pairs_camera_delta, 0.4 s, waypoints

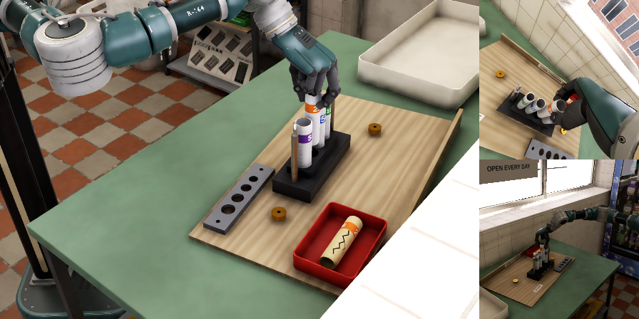R 133 -113 1050, 4 79 61, 86 28 -42, 21, tips 15 29 124, 24 65 125, 5 65 125, -10 43 56, -22 42 51. Base. Camera 748, -5 -79 -61

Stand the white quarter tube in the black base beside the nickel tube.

position x=+1 y=+17 z=+14 rotation rx=+0.0 ry=-0.3 rz=-0.4 grip=-15 thumb thumb_x=+1 thumb_y=+14 thumb_z=-4 index index_x=-1 index_y=-7 index_z=-2 middle middle_x=+0 middle_y=-7 middle_z=-2 ring ring_x=+0 ring_y=-1 ring_z=+0 little little_x=+1 little_y=-1 little_z=+1 | base forward=+0 left=+0 turn_left=+0.0
